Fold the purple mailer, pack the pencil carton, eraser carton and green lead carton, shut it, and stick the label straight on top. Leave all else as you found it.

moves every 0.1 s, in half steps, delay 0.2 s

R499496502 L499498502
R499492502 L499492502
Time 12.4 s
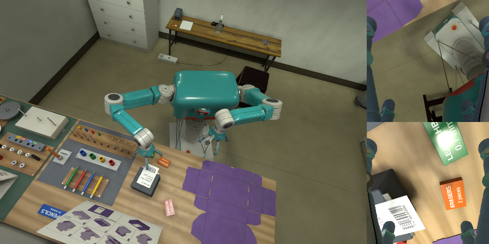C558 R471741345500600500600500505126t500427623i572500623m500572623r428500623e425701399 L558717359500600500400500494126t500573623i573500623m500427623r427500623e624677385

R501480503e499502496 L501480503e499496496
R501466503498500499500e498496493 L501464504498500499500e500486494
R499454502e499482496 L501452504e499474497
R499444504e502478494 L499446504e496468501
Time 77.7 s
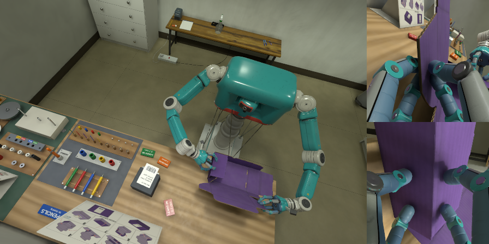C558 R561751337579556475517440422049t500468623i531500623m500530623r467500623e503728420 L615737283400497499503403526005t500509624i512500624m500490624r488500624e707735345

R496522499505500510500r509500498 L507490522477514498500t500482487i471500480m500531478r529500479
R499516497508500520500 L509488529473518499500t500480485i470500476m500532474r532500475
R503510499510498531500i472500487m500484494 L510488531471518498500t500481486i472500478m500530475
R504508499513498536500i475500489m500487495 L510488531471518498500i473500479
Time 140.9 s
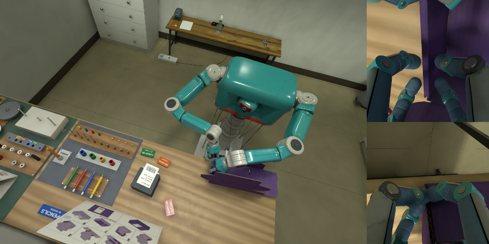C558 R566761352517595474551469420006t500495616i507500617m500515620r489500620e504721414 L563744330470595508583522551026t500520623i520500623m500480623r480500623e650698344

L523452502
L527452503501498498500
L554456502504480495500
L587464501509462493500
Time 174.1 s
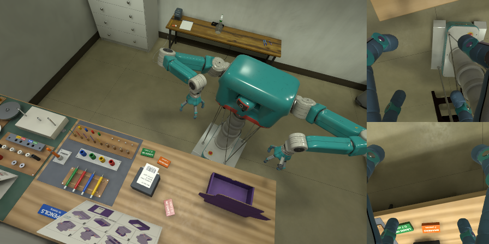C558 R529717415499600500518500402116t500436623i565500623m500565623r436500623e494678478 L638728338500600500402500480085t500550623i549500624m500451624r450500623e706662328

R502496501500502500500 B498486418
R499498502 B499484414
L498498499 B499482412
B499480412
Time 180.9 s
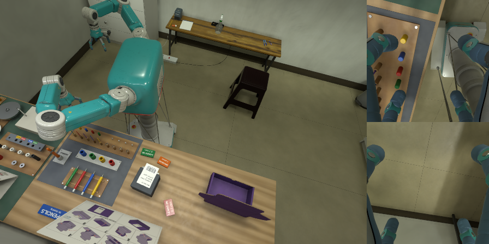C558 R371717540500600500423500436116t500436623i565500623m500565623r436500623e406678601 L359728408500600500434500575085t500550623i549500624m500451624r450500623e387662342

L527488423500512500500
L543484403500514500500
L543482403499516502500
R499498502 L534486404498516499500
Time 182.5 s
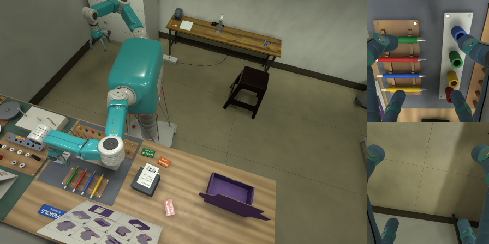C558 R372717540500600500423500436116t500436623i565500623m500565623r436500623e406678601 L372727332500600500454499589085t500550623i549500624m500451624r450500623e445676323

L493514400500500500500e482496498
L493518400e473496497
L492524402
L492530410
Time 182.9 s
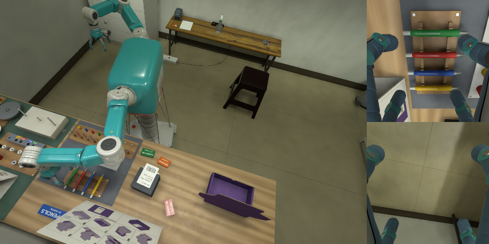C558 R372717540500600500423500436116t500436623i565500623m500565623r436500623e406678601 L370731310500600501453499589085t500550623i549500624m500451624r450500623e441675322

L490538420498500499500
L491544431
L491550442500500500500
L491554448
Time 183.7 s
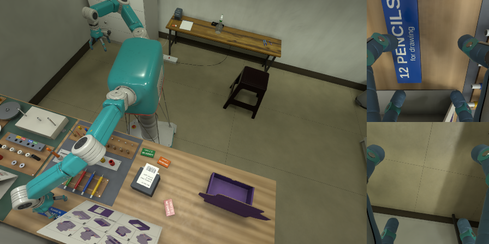C558 R372717540500600500423500436116t500436623i565500623m500565623r436500623e406678601 L365751280500600501453500588085t500550623i549500624m500451624r450500623e417675323

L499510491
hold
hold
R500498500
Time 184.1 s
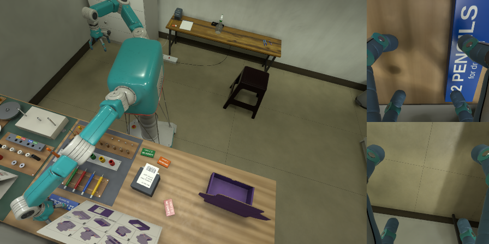C558 R372717540500600500423500436116t500436623i565500623m500565623r436500623e406678601 L364757275500600500453500588085t500550623i549500624m500451624r450500623e411678324

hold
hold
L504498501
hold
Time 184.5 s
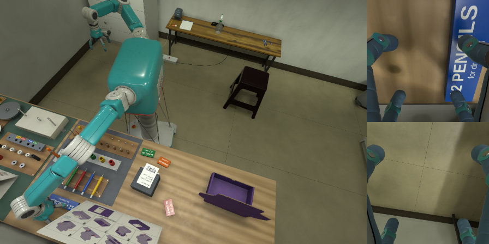C558 R372717540500600500423500436116t500436623i565500623m500565623r436500623e406678601 L364757275500600500453500588085t500550623i549500624m500451624r450500623e411678324

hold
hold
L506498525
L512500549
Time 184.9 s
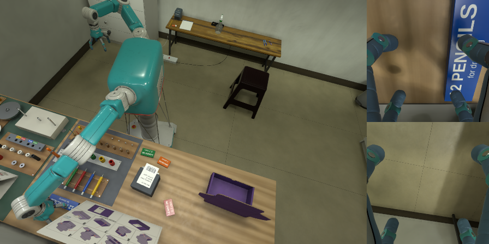C558 R371717540500600500423500436116t500436623i565500623m500565623r436500623e406678601 L364757275500600500453500588085t500550623i549500624m500451624r450500623e411678324

L515504558
L512510549500498500500
L506522530500498500500
L502530511
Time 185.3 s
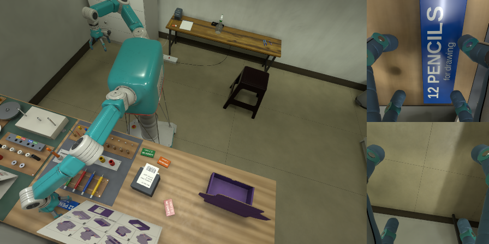C558 R372717540500600500423500436116t500436623i565500623m500565623r436500623e406678601 L367759286500600500453500588085t500550623i549500624m500451624r450500623e422675322

L503528503
L503520499
hold
hold
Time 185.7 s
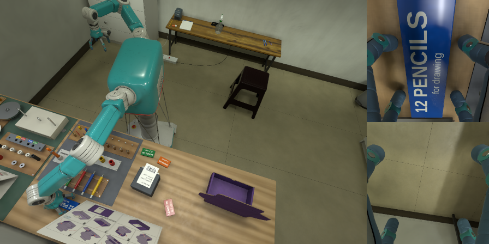C558 R371717540500600500423500436116t500436623i565500623m500565623r436500623e406678601 L367765287500600500452500588085t500550623i549500624m500451624r450500623e420675323

hold
L502500501
L502504501
L500498500
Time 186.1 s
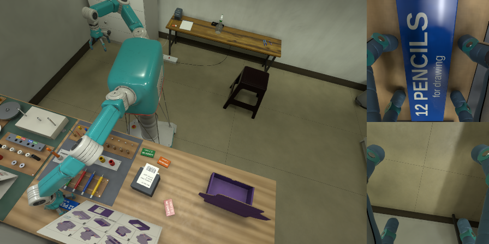C558 R372717540500600500423500436116t500436623i565500623m500565623r436500623e406678601 L367765287500600500452500588085t500550623i549500624m500451624r450500623e420675323

hold
L500498500
hold
Li500500499
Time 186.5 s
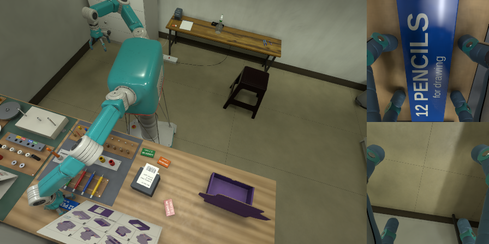C558 R371717540500600500423500436116t500436623i565500623m500565623r436500623e406678601 L367765287500600500452500588085t500550623i550500624m500451624r450500623e420675323

hold
Lt500498500i499500500m500501500r502500500
L502496501t500490500i491500500m500509500r510500500
Lt500489500i487500500m500511500r512500500
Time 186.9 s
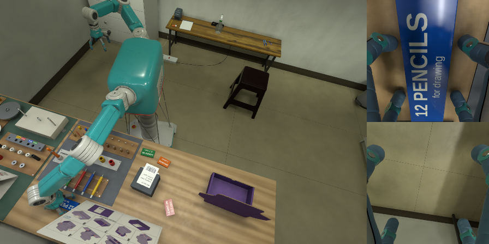C558 R371717540500600500423500436116t500436623i565500623m500565623r436500623e406678601 L367765287500600500452500588085t500549623i549500623m500451624r451500623e420675323

Lt500489500i488500500m500511500r512500500
L503496499t500488500i488500500m500512500r512500500
Lt500499500i499500500m500503500r503500500
Lt500497499i494500499m500506499r505500499
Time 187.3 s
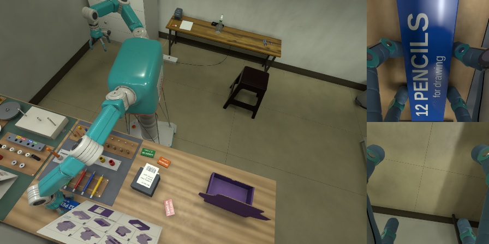C558 R371717540500600500423500436116t500436623i565500623m500565623r436500623e406678601 L367765287500600500452500588064t500538624i539500623m500460624r462500623e420675322

L500498500t500493497i488500497m500512496r510500497
Lt500490497i485500496m500515496r514500496
Lr513500497
Lm500513497
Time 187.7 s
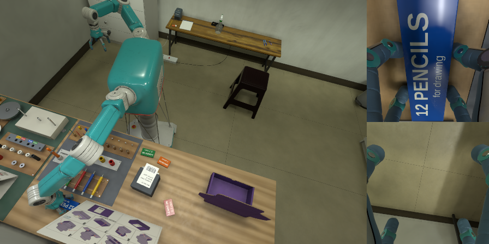C558 R371717540500600500423500436116t500436623i565500623m500565623r436500623e406678601 L367765287500600500452500588062t500538623i538500623m500462623r463500623e420675323

hold
hold
hold
hold
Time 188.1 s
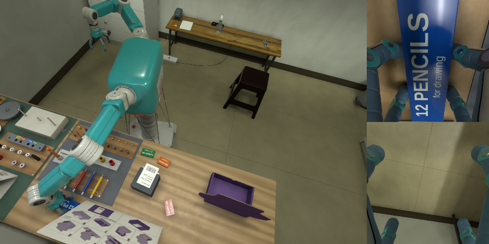C558 R371717540500600500423500436116t500436623i565500623m500565623r436500623e406678601 L367765287500600500452500588062t500537623i538500623m500462623r463500623e420675323

hold
hold
hold
L502496501
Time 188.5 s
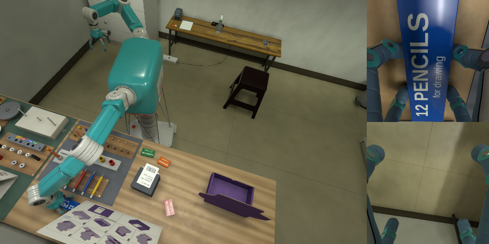C558 R371717540500600500423500436116t500436623i565500623m500565623r436500623e406678601 L367765287500600500452500588062t500537623i538500623m500462623r463500623e420675323

L502484501
L500464500
L497444501
L492430504
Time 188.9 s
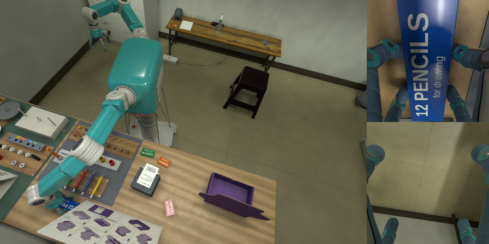C558 R371717540500600500423500436116t500436623i565500623m500565623r436500623e406678601 L367762287500600500452500588062t500537623i538500623m500462623r463500623e422675322

L490418511
L491412520
L496406535
L501404545
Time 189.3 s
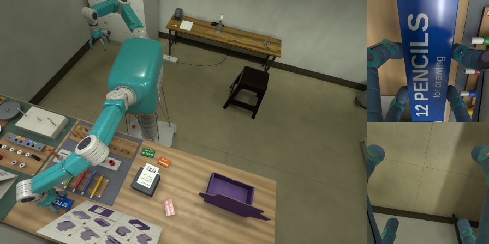C558 R371717540500600500423500436116t500436623i565500623m500565623r436500623e406678601 L365745290500600500453500588062t500537623i538500623m500462623r463500623e428673322

L503406556500502500500
L502414566500506500500
L500428578500514500500
L498444590500520500500
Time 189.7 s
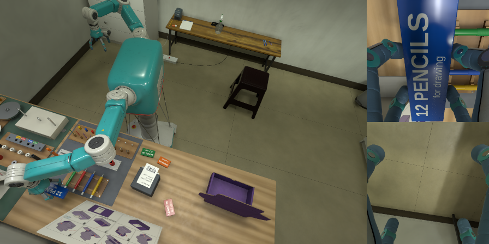C558 R372717540500600500423500436116t500436623i565500623m500565623r436500623e406678601 L365726302500600500454500589062t500537623i538500623m500462623r463500623e436672323

L498462601500526500500
L498478607501532498500
L496488607503534499500
L495490609502534501500e486506497
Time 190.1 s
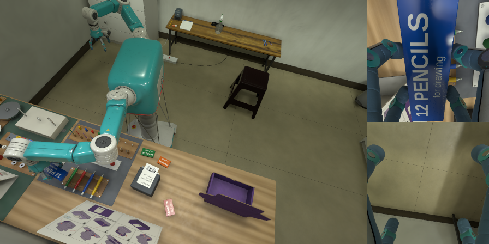C558 R372717540500600500423500436116t500436623i565500623m500565623r436500623e406678601 L365717323500600499472501596062t500537623i538500623m500462623r463500623e438672323

L495490611502534501500
L495490609500534500500
L495492609500534500500
L495494609502536501500
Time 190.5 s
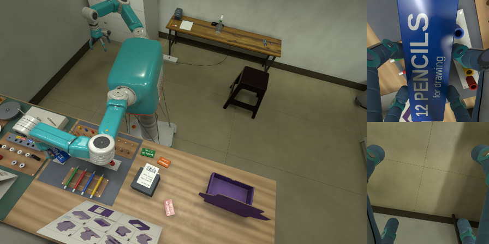C558 R372717540500600500423500436116t500436623i565500623m500565623r436500623e406678601 L365716346500600499497501600062t500537623i538500623m500462623r463500623e433671323

L493494608503540499500
L491496609503542499500
L486498610500544500500
L485500607500548500500
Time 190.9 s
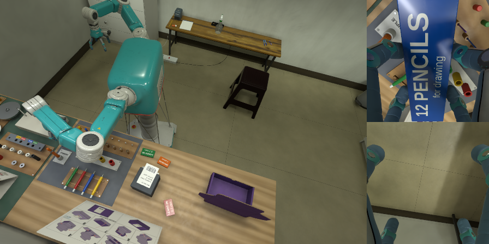C558 R371717540500600500423500436116t500436623i565500623m500565623r436500623e406678601 L364715370500600500526500597062t500537623i538500623m500462623r463500623e420668325

L485502607502550501500e411478534
L485504609502552501500e408476544
L485502609502552501500e407478554
L485502607500550500500
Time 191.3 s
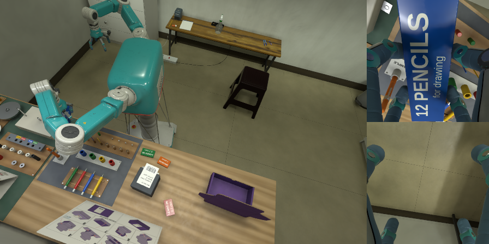C558 R371717540500600501423500436116t500436623i565500623m500565623r436500623e406678601 L361716393500600500559500581062t500537623i538500623m500462623r463500623e401664332

L488500574500536500500
L497498533
hold
L503498497
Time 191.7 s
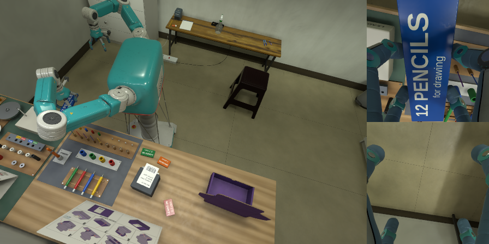C558 R371717540500600500423500436116t500436623i565500623m500565623r436500623e406678601 L358717409500600499578500563062t500537623i538500623m500462623r463500623e387661342

L501498498
hold
L501496498i487501497m501513497r513501497
L499496497i487501497m501513497r513501497
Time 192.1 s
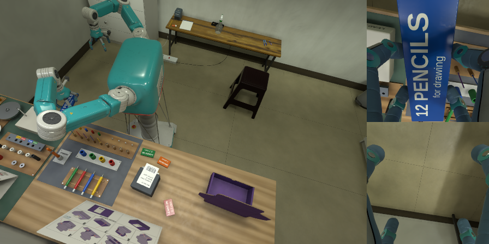C558 R371717540500600500423500436116t500436623i565500623m500565623r436500623e406678601 L358717409500600500578500563062t500537623i538500623m500462623r463500623e387662342

Li487501497m501513497r513501497
Li487501497m501513497r513501497
Li487501497m501513497r513501497
Li487501497m501513497r513501497
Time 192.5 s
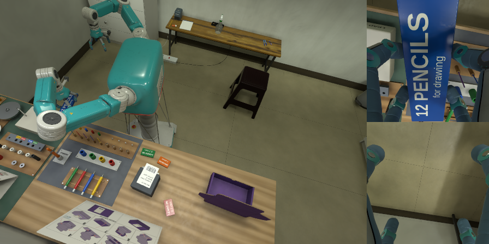C558 R371717540500600500423500436116t500436623i565500623m500565623r436500623e406678601 L358717408500600500578500563062t500537623i538500623m500462623r463500623e387662342

Li487501497m501513497r513501497
Li487501497m501513497r513501497 B496500500
Li487501497m501513497r513501497 B490500500
Li487501497m502513497r513501497 B484500499
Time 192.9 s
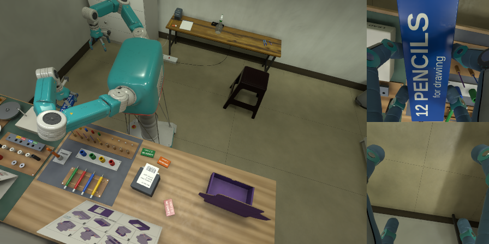C558 R371717540500600500423500436116t500436623i565500623m500565623r436500623e406678601 L358717408500600500578500563062t500537623i538500623m500462623r463500623e388662341

Li487501497m502513497r513501497 B478500498
Li487502497m502513497r513502497 B473500498
Li487502497m502513497r513502497 B467501498
Li487502497m502513497r513502497 B461501498
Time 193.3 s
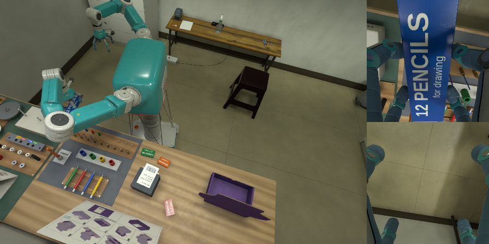C558 R381717538500600500423500436116t500436623i565500623m500565623r436500623e415678600 L368717407500600500577500563062t500537623i538500623m500462623r463500623e398662340

Li487502497m502513497r513502497 B456501498
Li487502497m502513497r513502497 B451501499
Li487502497m502513497r513502497 B446501499
Li487502497m502513497r513502497 B442501500
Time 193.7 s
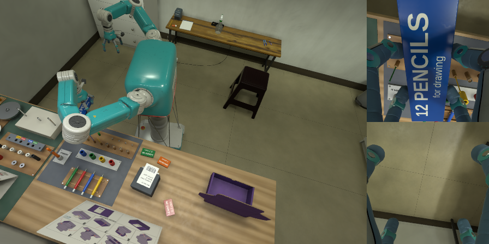C558 R399717537500600500423500436116t500436623i565500623m500565623r436500623e434678598 L386717405500600500577500563062t500537623i538500623m500462623r463500623e416662339

Li487502497m502513497r513502497 B439501501
Li487502497m502513497r512502497 B436501502
Li487502497m502513497r512502497 B432500502
Li487502497m502513497r512502497 B430500503
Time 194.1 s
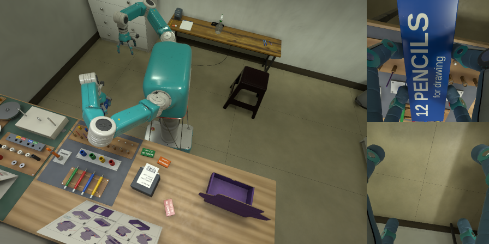C558 R425717534500600500423500436116t500436623i565500623m500565623r436500623e460678596 L412717403500600500577500563062t500537623i538500623m500462623r463500623e442662336

Li487502497m502513497r512502497 B427500503
Li487502497m502513497r512502497 B427500504
Li487502497m502513497r512502497 B425500504
Li487502497m502513497r512502497 B425500504
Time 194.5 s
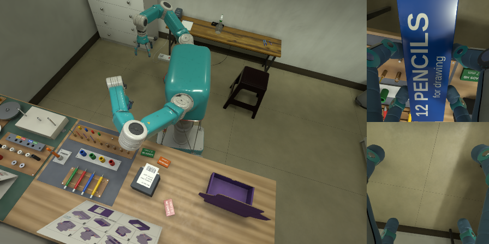C558 R456717531500600500423500436116t500436623i565500623m500565623r436500623e490678593 L443717400500600500577500563062t500537623i538500623m500462623r463500623e473662333

Li487502497m502512497r512502497 B426500504
Li487502497m502512497r512502497 B427500504
Li486502497m502512497r512502497 B428500503
Li486502497m502512497r512502497 B430500503
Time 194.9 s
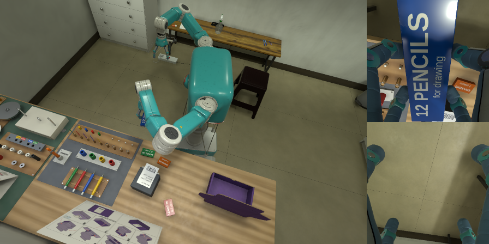C558 R487717528500600500424500435116t500436623i565500623m500565623r436500623e521678590 L476717396500600500577500564062t500537623i538500623m500462623r463500623e506662330

Li486502497m502512498r512502497 B431500503
Li486502497m502512498r512502497 B434500502
Li486502497m502512498r512502497 B438500502
Li486502497m502513497r512502497 B442500502
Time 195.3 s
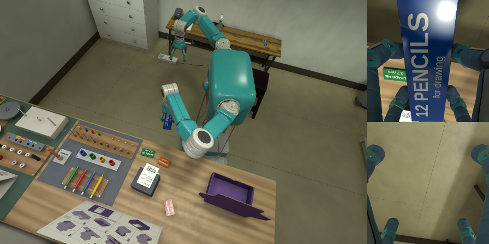C558 R517717525500600500424500435116t500436623i565500623m500565623r436500623e550678587 L506717393500600500577500564062t500537623i538500623m500462623r463500623e536662327

Li486502497m502513497r512502497 B446500502
Li486502497m502513497r512502497 B449500502
Li486502497m502512498r512502497 B455500502
Li486502497m502512498r512502497 B460500503
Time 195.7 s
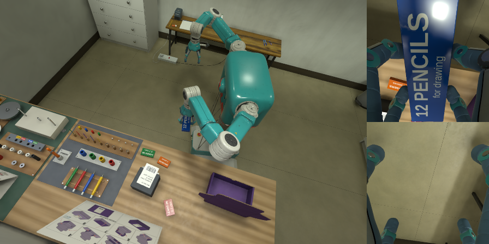C558 R540717523500600500424500435116t500436623i565500623m500565623r436500623e574678585 L529717391500600500577500564062t500537623i538500623m500462623r463500623e560662325

Li486502497m502512498r512502497 B466500503
Li486502497m502512497r512502497 B471500502
Li486502497m502512497r512502497 B476500502
Li486502497m502512497r512502497 B483500502
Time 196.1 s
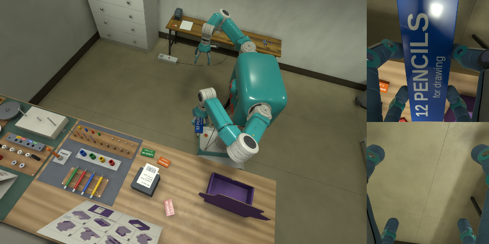C558 R555717522500600500424500435116t500436623i565500623m500565623r436500623e589678584 L545717390500600500576500565062t500537623i538500623m500462623r463500623e575662324

Li486502497m502512498r512502497 B489500502
Li486502497m502512498r512502497
Li486502497m502512498r512502497 B499500505
Li486502497m502512498r512502497 B500500512
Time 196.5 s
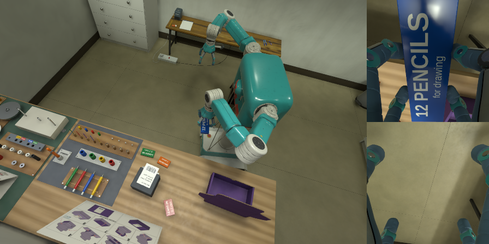C558 R560717521500600500424500434116t500436623i565500623m500565623r436500623e593678583 L550717389500600500576500565062t500537623i538500623m500462623r463500623e581662323

Li486502497m502512498r512502498 B500500521
L505496498i486502497m502512498r512502498 B501501530
Li486502497m502512498r512502498 B501502538
Li486502497m502512498r512502497 B500503546
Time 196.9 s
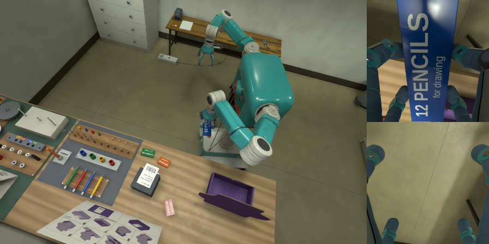C558 R557717517500600500428500430116t500436623i565500623m500565623r436500623e586678581 L554717384500600500572500569062t500537623i538500623m500462623r463500623e589662320

R499498497 L500498500i486502497m502512498r512502497 B500504555
Li486502497m502512498r512502497 B500506562
L501498498i486502496m502512497r512502497 B500507567
Li486502496m502512497r512502497 B500509572
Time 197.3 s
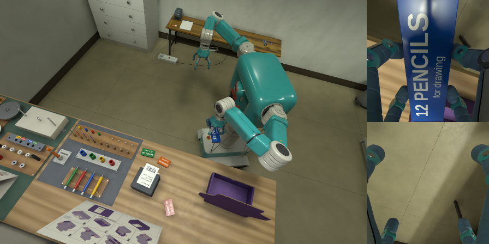C558 R547717504500600500440500420116t500436623i565500623m500565623r436500623e565678572 L565717373500600500561500580062t500537623i538500623m500462623r463500623e609662315

R500498500 Li486502497m502512497r512502497 B501511576
Li486502497m502512498r512502497 B501514580
L501498498i486502497m502512498r512502497 B502516581
Li486502497m502512498r512502497 B503518581
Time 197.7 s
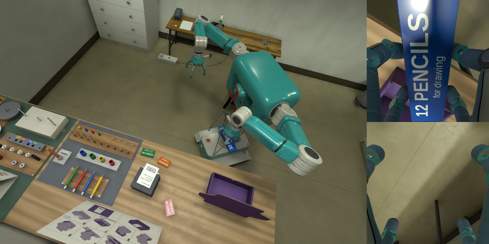C558 R536717483500600500459500409116t500436623i565500623m500565623r436500623e540678554 L583717360500600500542500591062t500537623i538500622m500462623r463500623e639662313

Li486502497m502512498r512502497 B503521575
Li486502497m502512498r512502497 B503523570
Li486502497m502512497r512502497 B502526568
L501498498i486502497m502512497r512502497 B502528562
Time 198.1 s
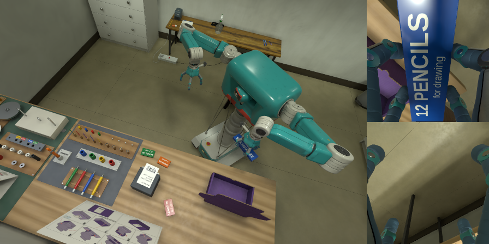C558 R529717457500600500484500401116t500436623i565500623m500565623r436500623e515678526 L606717350500600500517500599062t500537623i538500622m500462623r463500623e672662319

Li486502497m502512498r512502497 B501531559
Li486502497m502512498r512502497 B501533556
Li486502497m502512498r512502497 B500535547
Li486502497m502512498r512502497 B500537537
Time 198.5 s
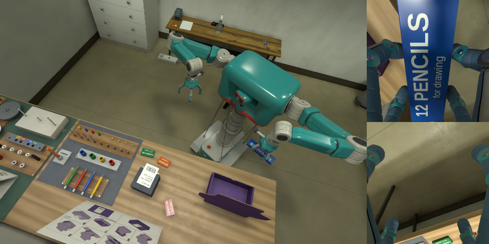C558 R528717435500600500504500400116t500436623i565500623m500565623r436500623e500678500 L625717345500600500497500600062t500537623i538500622m500462623r463500623e696662329

R501498503 Li486502497m502512498r512502497 B499539532
L500496500i486502497m502512498r512502497 B499540523
Li486502497m502512498r512502497 B498542515
Lt500491498i486502497m502512497r512502497 B498543509
